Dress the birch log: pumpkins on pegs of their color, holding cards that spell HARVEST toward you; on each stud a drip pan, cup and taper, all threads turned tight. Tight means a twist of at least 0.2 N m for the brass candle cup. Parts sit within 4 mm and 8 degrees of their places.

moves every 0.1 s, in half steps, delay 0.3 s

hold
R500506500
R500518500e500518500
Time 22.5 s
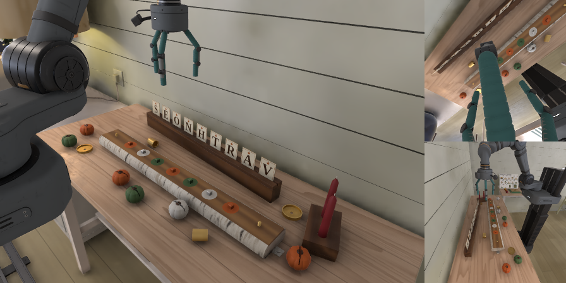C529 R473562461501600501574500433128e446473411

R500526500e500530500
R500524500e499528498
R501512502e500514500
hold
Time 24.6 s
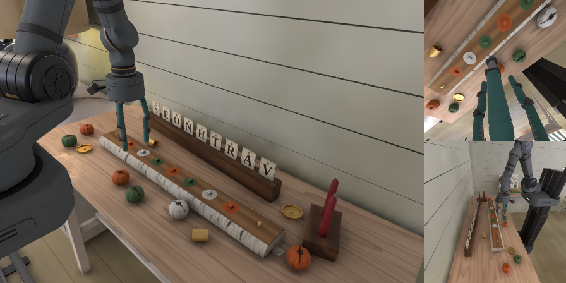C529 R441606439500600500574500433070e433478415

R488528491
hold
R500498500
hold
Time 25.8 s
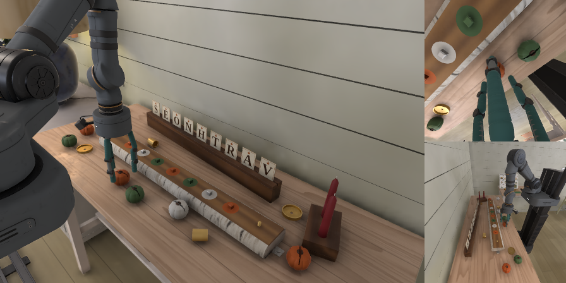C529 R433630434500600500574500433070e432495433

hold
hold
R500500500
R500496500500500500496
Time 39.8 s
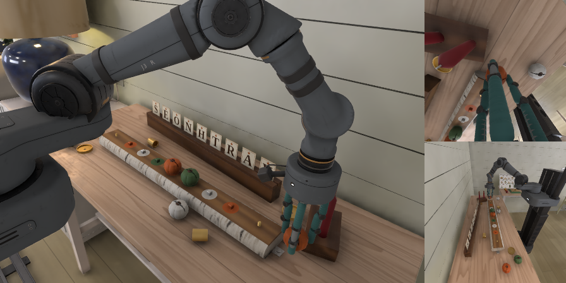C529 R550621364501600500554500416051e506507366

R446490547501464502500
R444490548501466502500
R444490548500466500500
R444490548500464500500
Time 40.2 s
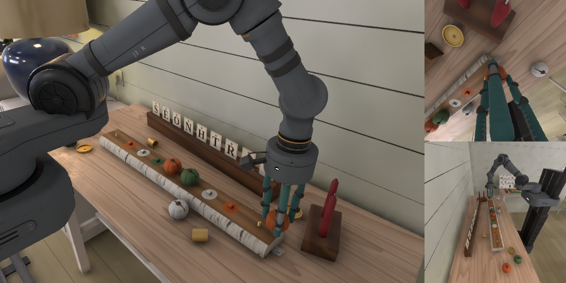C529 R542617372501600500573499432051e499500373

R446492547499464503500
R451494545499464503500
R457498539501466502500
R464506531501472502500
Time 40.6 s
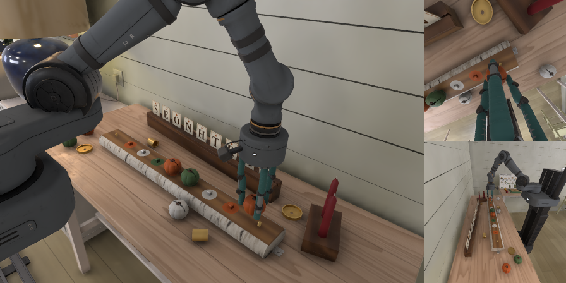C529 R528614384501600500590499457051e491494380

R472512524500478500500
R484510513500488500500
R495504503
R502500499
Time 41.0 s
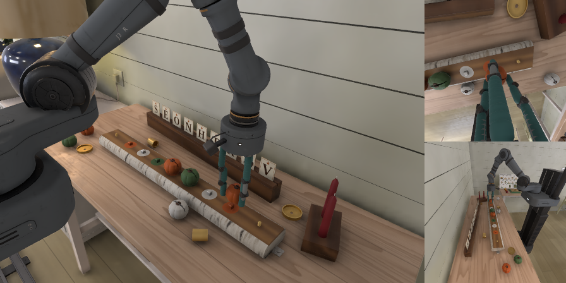C529 R519614393500600500598500481051e486492386

hold
hold
hold
R501516502500498500500
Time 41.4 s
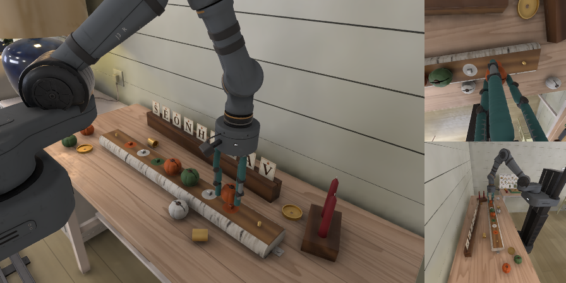C529 R517616394500600500599500487051e485492388

R503532501500496500500
R503536501
R501532502
R500518500
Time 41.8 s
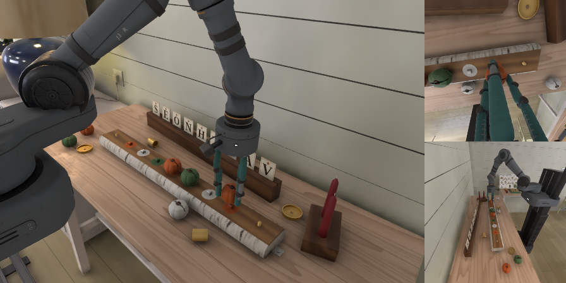C529 R517617395500600500599500487051e486493388

hold
R500502500
hold
R500502500500500500510
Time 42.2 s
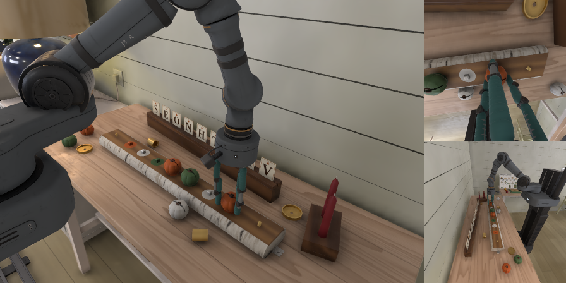C529 R517623395500600500599500488051e489498389

R500502500500500500508
R500500500
hold
hold
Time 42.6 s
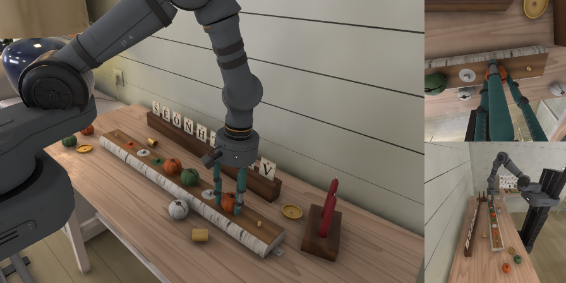C529 R517623395500600500599500488055e489498389

hold
R500472500500500500505
R502446495500502500500
R508436473500504500500
R519440447500506500511
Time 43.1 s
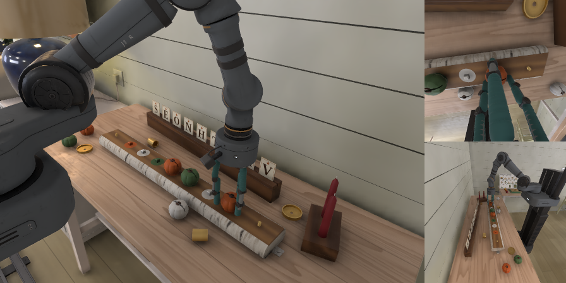C529 R517623395500600500599500488059e489498389

R529464423501508502500
R531492410501508502500e519500442
R533508405500506500500
R531514406500506500500
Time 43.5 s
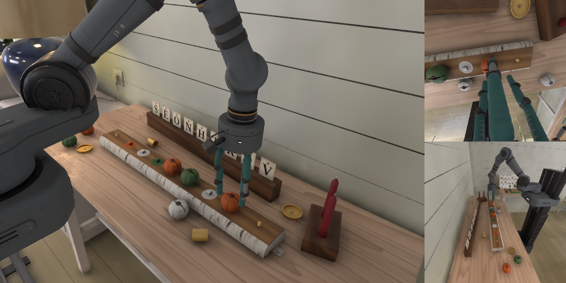C529 R519610389501600500599499486064e484489383

R533516405498506501500
R534516404498506501500
R533516405499506498500
R533514405499506498500
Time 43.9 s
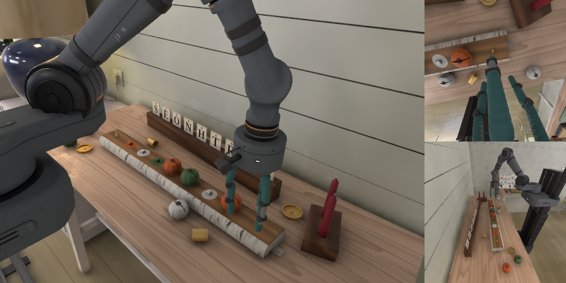C529 R526611368500600501598500480070e490490369

R534514407499508498500
R531518410500508500500
R524524428500506500500
R518528449
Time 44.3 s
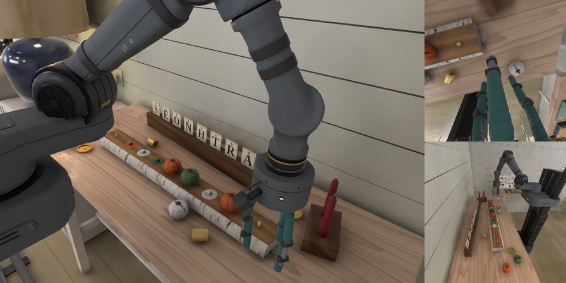C529 R533614347500600500597500476071e498494355

R510518476499502498500
hold
hold
R498500501
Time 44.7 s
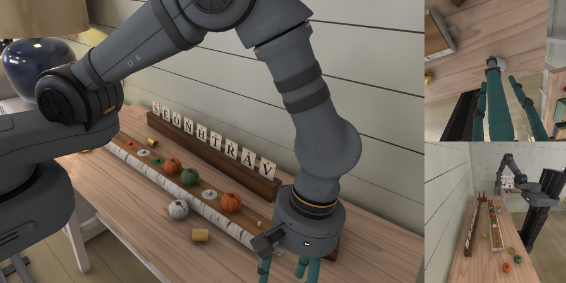C529 R538618331499600501596501472070e504500343

R499504498
R500524496
R498546496
R498554496
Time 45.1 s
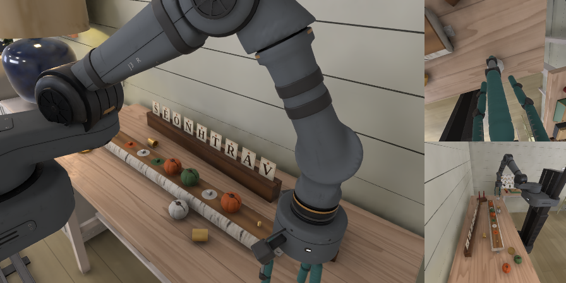C529 R539620330500600500596500471070e504500342

R499550498500500500478
R500538500
R500524500
R500512500
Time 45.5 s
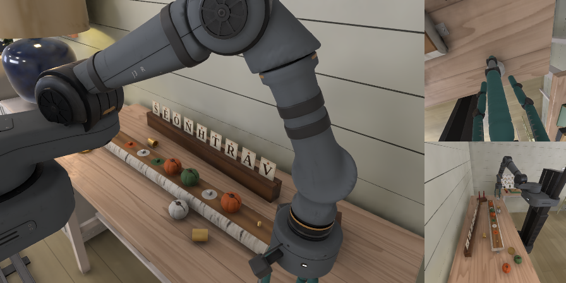C529 R539628329500600500596500471071e507506341

hold
hold
hold
R498476505500494500495
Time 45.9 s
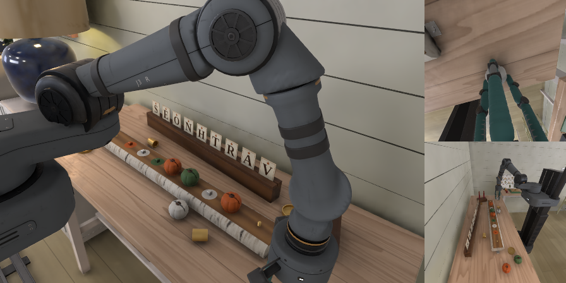C529 R539634329500600500596500471053e509510340

R493450513500488500500
R482442535500480500500
R472448558500472500500
R464458576498468501500
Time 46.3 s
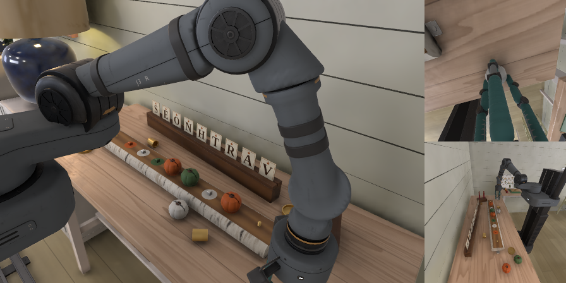C529 R539632329500600500596500473052e508509340

R458468586499468503500
R458474591501468502500
R458476591501470502500e458472569
R457476592501470502500
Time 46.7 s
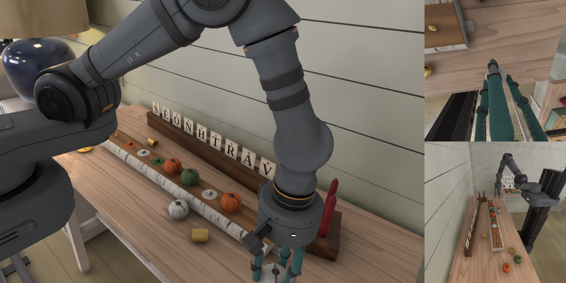C529 R534622338501600500599499489052e501498350

R454476591500470500500
R456476590500470500500
R458476591501470502500
R458476591501468502500
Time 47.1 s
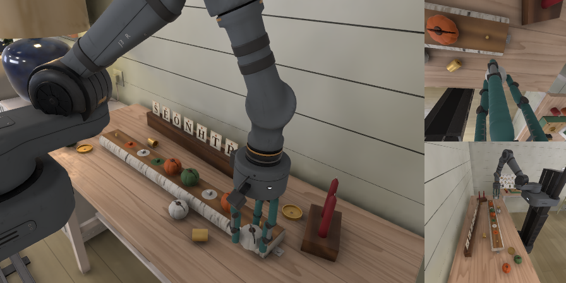C529 R524615361500600500599500516052e492491365

R458478591501468502500
R457480589501468502500
R456484587501468502500
R463502579502468499500
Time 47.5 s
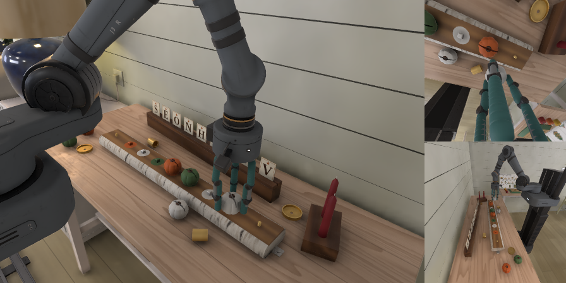C529 R514610382500600500592500539052e482486379

R469522565502466499500
R482540542501470502500
R491546521501478502500
R498532508503488501500
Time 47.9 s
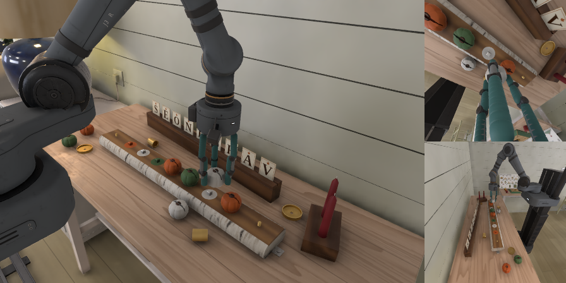C529 R505607401500600499580500561052e474484391

R498510501502496499500
hold
hold
R505516504
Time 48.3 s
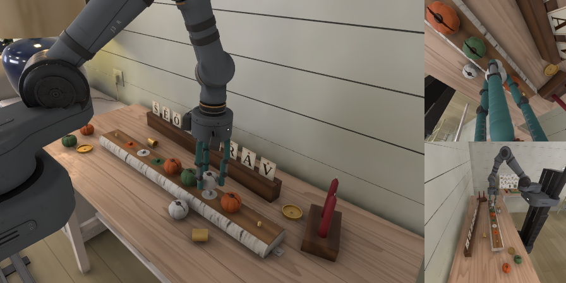C529 R502616407499600500568500574052e477489397

R507532505
R505536504
R501530502
R502516499
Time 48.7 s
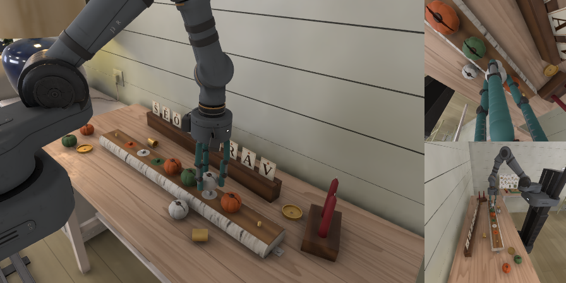C529 R503617408500600500568500574052e478490397

hold
hold
R502500499500500500510
R502500499500500500508
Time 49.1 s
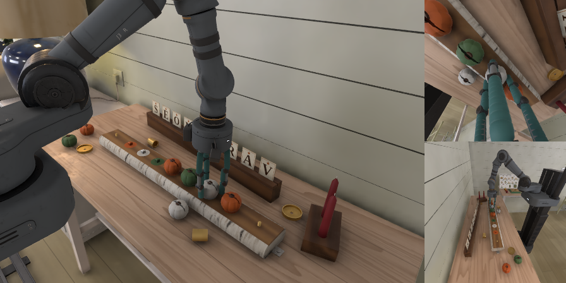C529 R503623408500600500568500574052e481495399

hold
hold
R498500501
hold
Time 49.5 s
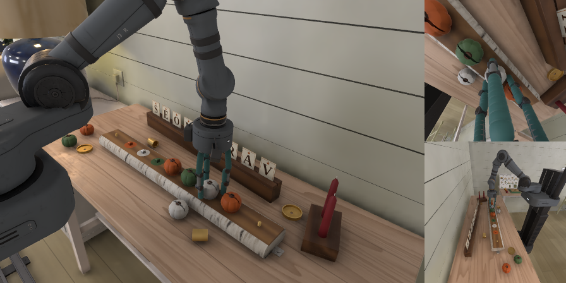C529 R503623408500600500568500574061e482495399

hold
hold
R497470499500500500505
R491442496
R462436484
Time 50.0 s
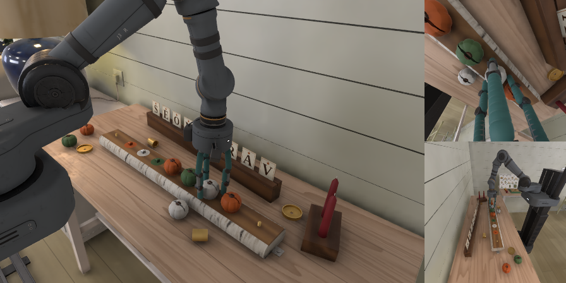C529 R503623408500600500568500574060e482495399

R432450471500500500505
R415482464e440468482
R415516464e458496493
R441542475e488524504
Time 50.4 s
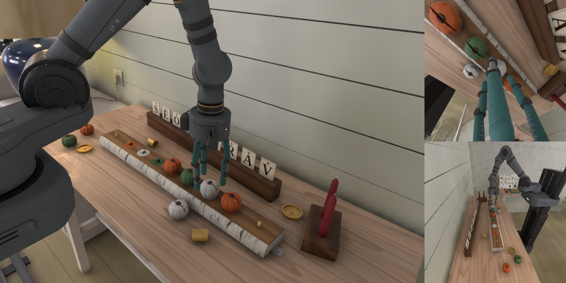C529 R500613406500600500568500574065e474487396

R471554488e513542511
R491538496
hold
R500500500
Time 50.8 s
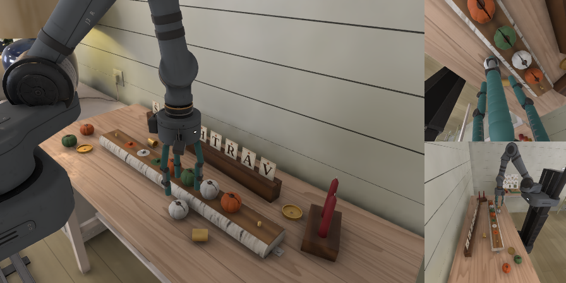C529 R483615400501600501568499574071e466485394

hold
R500504500
R500520500
R498538501
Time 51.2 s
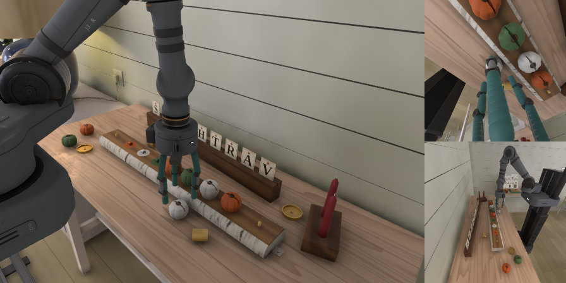C529 R482620399500600500567500574071e468489395

R498548501
R498550501
R500542500
R499532498500500500477
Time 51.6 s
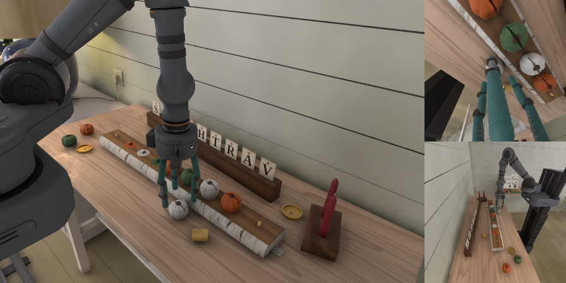C529 R482624399500600500567500574071e471492396

R502518499
hold
R502500499
hold
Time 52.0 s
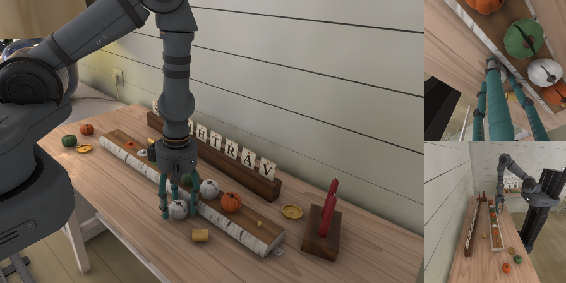C529 R482634399500600500568500574069e476501398

hold
hold
R498474501
R498450501
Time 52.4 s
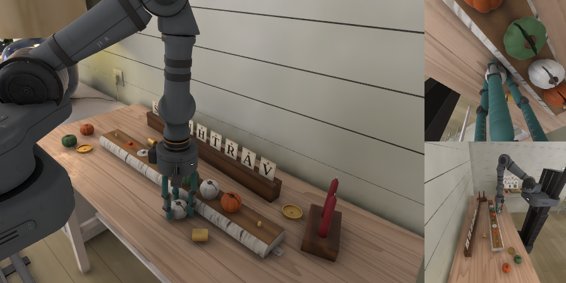C529 R482634399500600500568500574052e477502398

R498442501
R498446501
R500466500e470474491
hold
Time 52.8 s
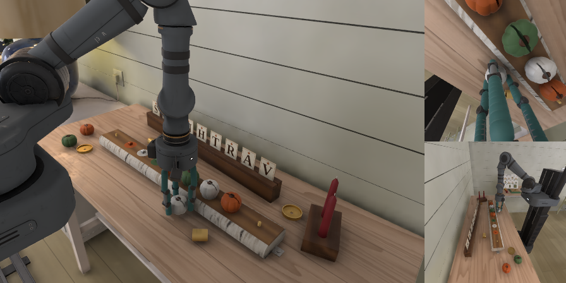C529 R482629399500600500568500574052e474497397

hold
hold
hold
hold
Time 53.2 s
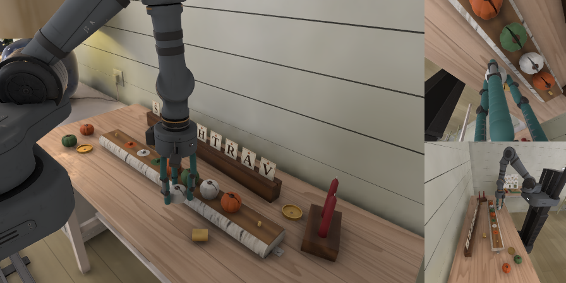C529 R482621399500600500568500574052e468490395

B500504500
B500514500
B500529500
B501542499
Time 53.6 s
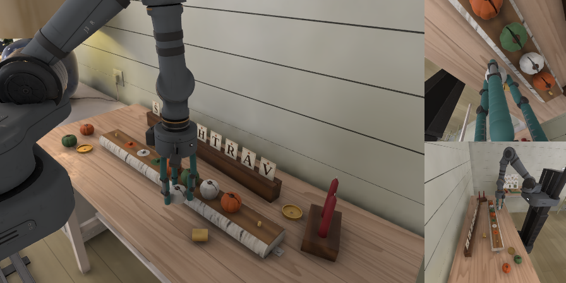C529 R482621399500600500568500574052e468490395

B501552499
B500557499
B500557499
B501553500
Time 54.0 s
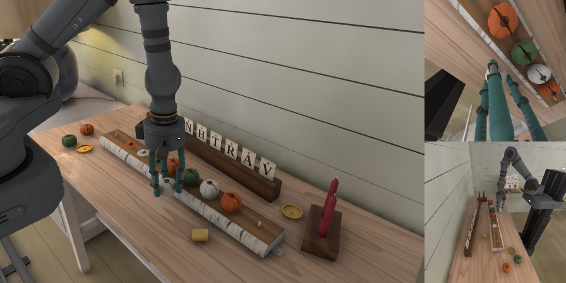C529 R471621409500600500568500574052e460490403

B501544500
B500532499
B500518499
hold
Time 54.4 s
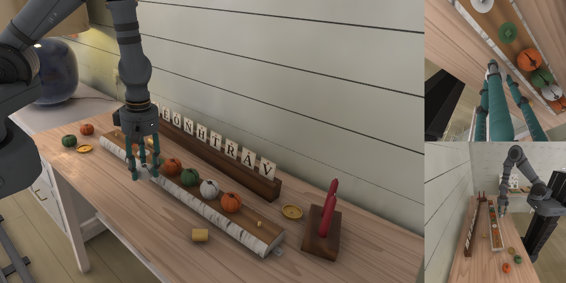C529 R453621426500600500568500574052e441490420

hold
hold
hold
hold
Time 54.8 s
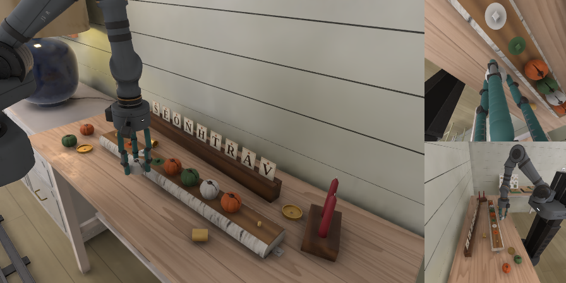C529 R448621430500600500568500573052e434490426

hold
hold
R499494523
R495486550
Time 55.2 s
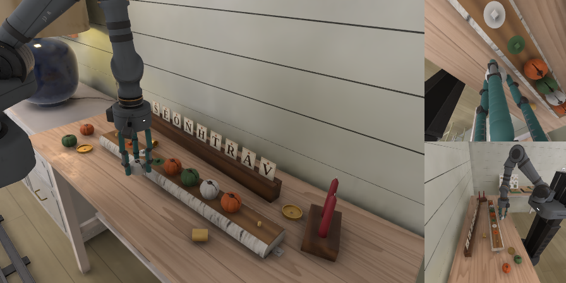C529 R449621430500600500568500573052e435490426

R492480573
R491478584
R491476589
R492480586
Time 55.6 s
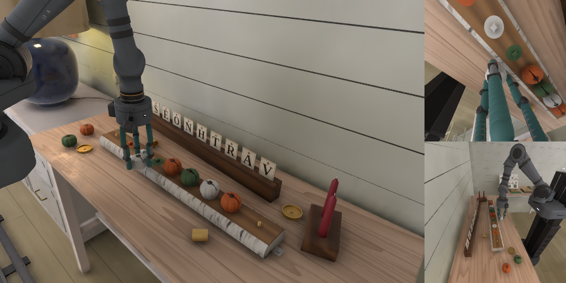C529 R448620435500600500568500573052e432490429

R492494570
R494506551
R497506529
hold
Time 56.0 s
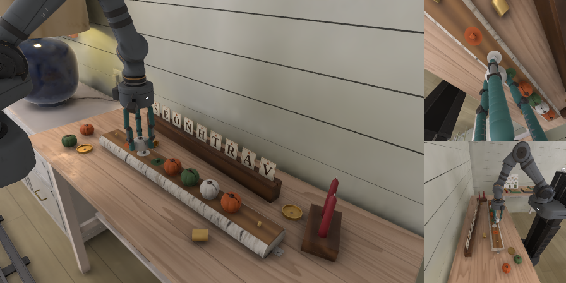C529 R446615454500600499568501573052e424489439

hold
hold
hold
hold
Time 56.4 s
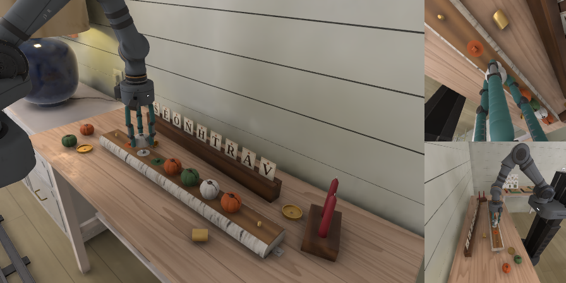C529 R445616461500600500568500573052e423491443

R502500499
hold
hold
hold
R500516500500498500500
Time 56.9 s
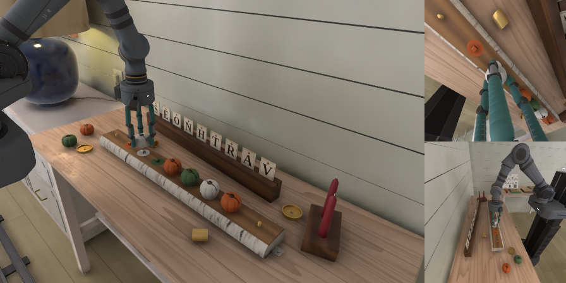C529 R446616461500600500568500573052e423491443

R500530500500496500500
R501534502
R501530502
R500518500
hold
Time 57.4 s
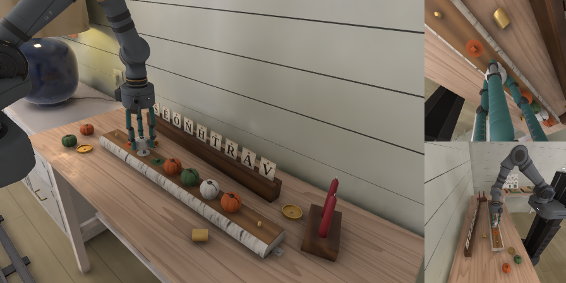C529 R446619461500600500567500574052e425493444

hold
R502500499500500500510
R502500499500500500508
hold
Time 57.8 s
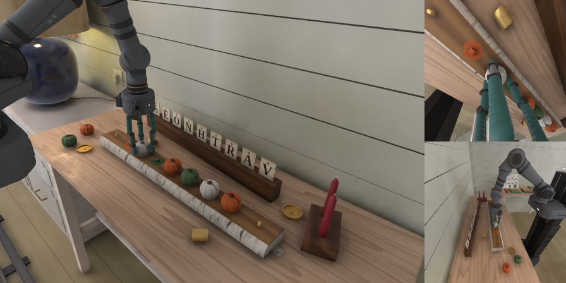C529 R446623461500600500567500575052e426496446

hold
hold
hold
hold
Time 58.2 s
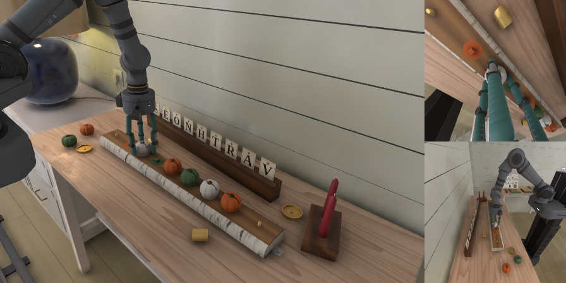C529 R446623461500600500567500575060e426496446

R498470501500500500505
R493442504500502500500
R472432520500506500500
R446438538498510501505
R427466553498510501500
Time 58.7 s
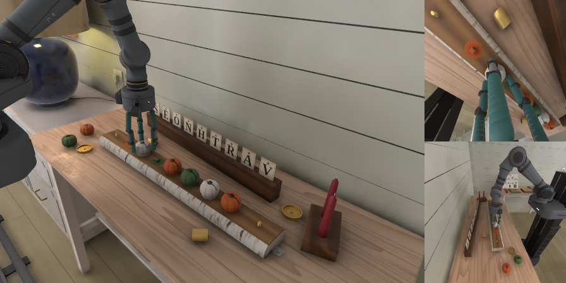C529 R446619461500600500567500574063e425494445

R418494563500510500500
R414508565500508500500
R414510565500508500500
R414512565500508500500e436522537
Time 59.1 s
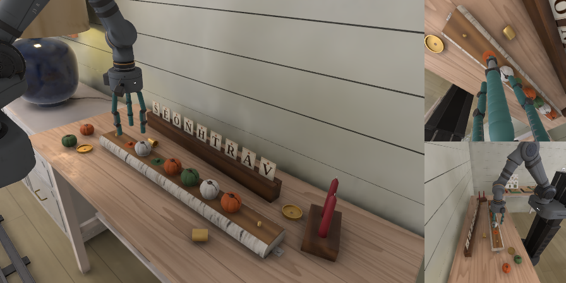C529 R433609470500600500572500570070e412486445

R414514565500508500500
R413514563501508502500
R416512564501506502500
R416512564502508499500
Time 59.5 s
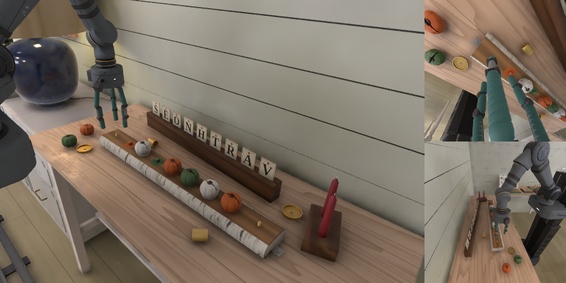C529 R417611483500600500576500565070e398489453

R414514565502508499500
R414514565501508502500
R420516562501508502500
R435522551503506501500
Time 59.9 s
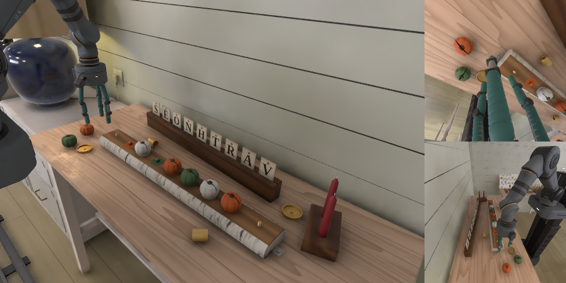C529 R395614499501600499580500560070e385495461

R452526537503504501500
R476518518
R494506506
hold
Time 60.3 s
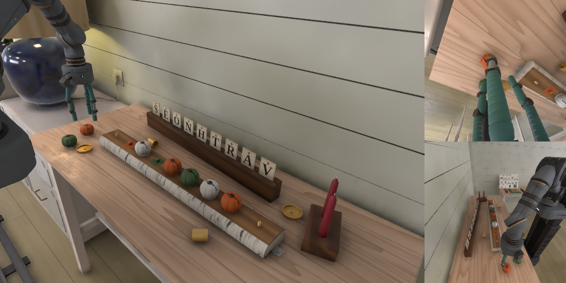C529 R379618512500600499583500555070e374503469

hold
R499524503
R498548505
R498556505
